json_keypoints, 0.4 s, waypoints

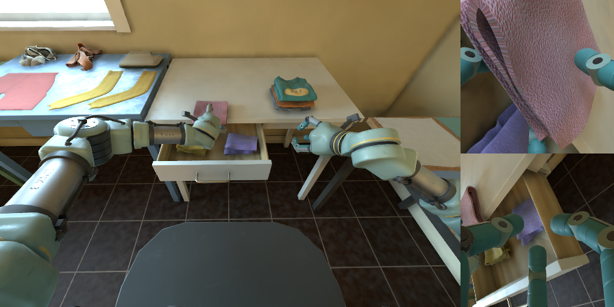R 534 -229 889, 78 24 -57, -55 -17 -82, 28, tips 0 -22 147, 19 11 147, -19 11 147. L 717 79 802, 88 0 -47, 47 0 88, 71, tips 0 44 146, 38 -22 146, -37 -22 146. Base. Head 0 49. Camera 104 -1 1294, 66 0 -75, 0 -100 0
{"right": {"points": [439.6, -257.4, 958.0, 546.8, -224.8, 908.7, 520.3, -232.7, 869.3], "thumb": [0.0, -22.1, 146.5], "index": [19.1, 11.3, 146.6], "middle": [-18.9, 11.1, 146.8]}, "left": {"points": [611.1, 79.9, 857.9, 738.4, 79.5, 841.8, 695.6, 79.1, 761.3], "thumb": [0.0, 44.3, 146.2], "index": [37.6, -21.7, 146.3], "middle": [-37.3, -21.6, 146.2]}, "base": [0.0, 0.0, 0.000], "head": [0.001, 0.850]}

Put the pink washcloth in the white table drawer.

{"right": {"points": [439.7, -257.2, 958.2, 546.8, -224.7, 908.6, 520.3, -232.7, 869.4], "thumb": [0.0, -22.0, 146.5], "index": [19.8, 11.6, 146.8], "middle": [-18.8, 11.2, 146.7]}, "left": {"points": [611.2, 79.6, 862.6, 734.2, 79.1, 838.3, 700.2, 78.9, 774.3], "thumb": [0.0, 34.5, 145.5], "index": [26.0, -15.1, 144.9], "middle": [-25.8, -15.0, 144.7]}, "base": [-0.1, 0.0, 0.000], "head": [-0.001, 0.850]}
